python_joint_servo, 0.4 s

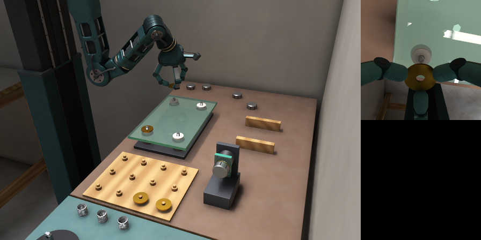R joints -7 -2 138 36 -109 139, 336 95 117, 1 0 -100, -37 -93 0, 33, tips 0 -26 136, 21 12 136, -20 12 136. Torso joints 744. Base. Camera 762 -924 619, -32 80 -51, 94 35 -3
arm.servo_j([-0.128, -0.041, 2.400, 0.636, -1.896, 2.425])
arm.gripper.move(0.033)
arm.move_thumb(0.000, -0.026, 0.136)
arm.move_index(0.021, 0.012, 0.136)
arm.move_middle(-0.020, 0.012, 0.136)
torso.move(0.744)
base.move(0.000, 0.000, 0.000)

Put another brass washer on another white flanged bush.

arm.servo_j([-0.140, -0.101, 2.290, 0.590, -1.776, 2.334])
arm.gripper.move(0.018)
arm.move_thumb(0.000, -0.022, 0.134)
arm.move_index(0.014, 0.007, 0.132)
arm.move_middle(-0.014, 0.008, 0.133)
